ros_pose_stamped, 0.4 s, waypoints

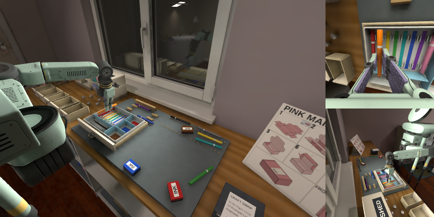R 610 332 90, 0 21 -98, 0 -98 -21, 12. Base. Camera 207 -396 563, 67 51 -54, 61 -79 0
pose: {position: {x: 0.6096, y: 0.3320, z: 0.0897}, orientation: {x: -0.994, y: 0.001, z: 0.002, w: 0.108}}
gripper: {position: 0.0125}
base: {forward: 0.0000, left: 0.0000, turn_left: 0.000}

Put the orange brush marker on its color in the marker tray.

pose: {position: {x: 0.6104, y: 0.3352, z: 0.0700}, orientation: {x: -0.994, y: 0.002, z: 0.002, w: 0.107}}
gripper: {position: 0.0097}
base: {forward: 0.0002, left: -0.0002, turn_left: 0.000}
